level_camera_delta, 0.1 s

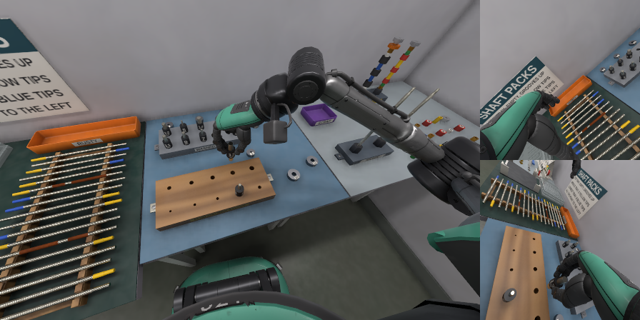R -10 304 252, -2 100 1, -95 -2 31, 15, tips 14 32 124, 23 63 126, 6 63 125, -10 42 56, -22 42 51. L -438 174 167, 0 100 0, 18 0 -98, 96, tips 15 12 123, 21 -106 124, 4 -106 125, -13 -107 122, -28 -104 102. Camera 420, 3 81 59, 100 -4 0

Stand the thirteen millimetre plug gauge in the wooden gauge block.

R505528485499500500485t501510497i499494498m500495498r500500500l500500500 L500500500
